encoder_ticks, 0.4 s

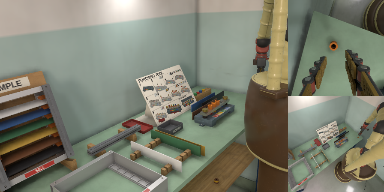R joints 38 36 35 77 1 32 -82, 508 -375 945, -1 2 -100, -68 74 2, 40. Torso joints 416. Base. Camera -640 997 1483, 86 -40 -33, -44 -89 -7
2486,2461,2451,2928,2061,2407,1114,40,416,0,0,2048

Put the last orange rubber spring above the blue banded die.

2491,2501,2454,2900,2054,2389,1137,40,416,0,0,2048
